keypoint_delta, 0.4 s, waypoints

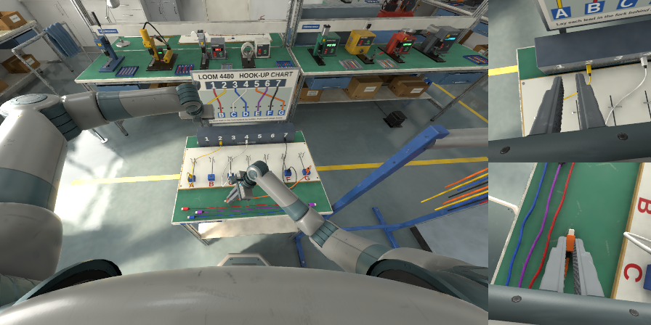R -71 776 322, -49 87 -11, -21 0 98, 11. L -189 533 604, -3 87 50, 100 0 7, 19. Base. Head 0 54. Camera 1594, 0 82 58, 100 0 0

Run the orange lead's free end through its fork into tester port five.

R515461497495500518502500498 L500500500 B500500500 E500500
